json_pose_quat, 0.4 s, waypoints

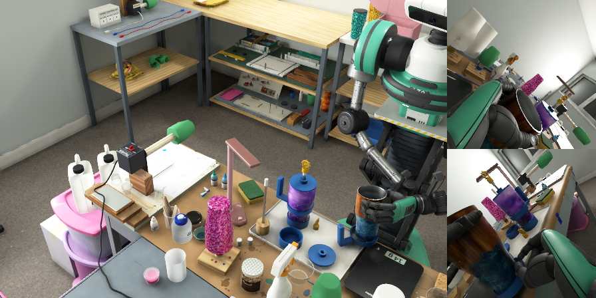R 431 15 49, 96 21 -20, 21 -98 0, 0, tips 15 40 120, 16 61 124, 6 43 72, -10 40 64, -22 40 58. L 460 20 171, 15 -99 -5, -99 -14 -9, 74, tips 17 -2 124, 22 -91 125, 3 -91 125, -13 -92 121, -29 -95 107. Base. Camera 1502 286 1051, -63 -51 -58, -63 78 0
{"right": {"position": [0.431, 0.015, 0.049], "rotation": [0.067, -0.770, -0.083, -0.629], "gripper": 0.000, "thumb": [0.015, 0.040, 0.120], "index": [0.016, 0.061, 0.124], "middle": [0.006, 0.043, 0.072], "ring": [-0.010, 0.040, 0.064], "little": [-0.022, 0.040, 0.058]}, "left": {"position": [0.460, 0.020, 0.171], "rotation": [0.424, 0.528, -0.498, 0.542], "gripper": 0.074, "thumb": [0.017, -0.002, 0.124], "index": [0.022, -0.091, 0.125], "middle": [0.003, -0.091, 0.125], "ring": [-0.013, -0.092, 0.121], "little": [-0.029, -0.095, 0.107]}, "base": [0.000, 0.000, 0.000]}

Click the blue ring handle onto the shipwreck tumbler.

{"right": {"position": [0.433, 0.016, 0.049], "rotation": [0.067, -0.770, -0.083, -0.630], "gripper": 0.005, "thumb": [0.015, 0.032, 0.123], "index": [0.016, 0.060, 0.124], "middle": [0.006, 0.044, 0.072]}, "left": {"position": [0.458, 0.018, 0.172], "rotation": [0.436, 0.532, -0.486, 0.539], "gripper": 0.059, "thumb": [0.030, -0.067, 0.104], "index": [0.020, -0.051, 0.118], "middle": [0.004, -0.068, 0.122], "ring": [-0.013, -0.081, 0.121], "little": [-0.029, -0.083, 0.110]}}
